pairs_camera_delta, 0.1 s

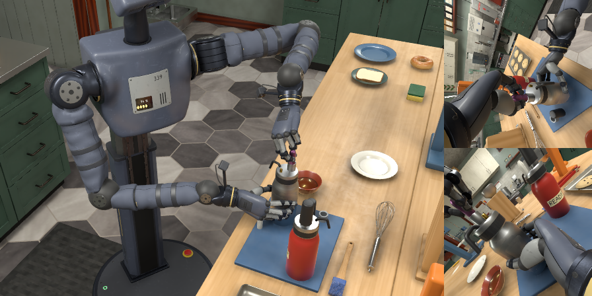R 178 141 1508, 85 -14 51, 51 50 -70, 72, tips 15 6 125, 20 96 127, 3 91 125, -13 91 122, -28 92 108. L 193 21 1431, 37 87 33, 54 -49 68, 10, tips 16 -33 124, 23 -58 125, 6 -59 125, -10 -43 56, -22 -42 51. Base. Camera 1106, 1 -81 -59

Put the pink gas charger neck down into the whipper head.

R: position x=+0 y=+0 z=+0 rotation rx=+0.0 ry=-0.1 rz=+0.1 grip=-15 thumb thumb_x=+2 thumb_y=+35 thumb_z=-5 index index_x=+0 index_y=-10 index_z=+1 middle middle_x=+1 middle_y=-14 middle_z=-2 ring ring_x=+1 ring_y=-5 ring_z=+0 little little_x=+0 little_y=+0 little_z=+0 | L: position x=+0 y=+1 z=+1 rotation rx=-0.1 ry=+0.1 rz=-0.1 grip=-10 thumb thumb_x=+0 thumb_y=-1 thumb_z=+0 index index_x=+0 index_y=+0 index_z=+0 middle middle_x=+0 middle_y=+0 middle_z=+0 ring ring_x=+0 ring_y=+0 ring_z=+0 little little_x=+1 little_y=+1 little_z=+0 | base forward=+0 left=+0 turn_left=+0.0
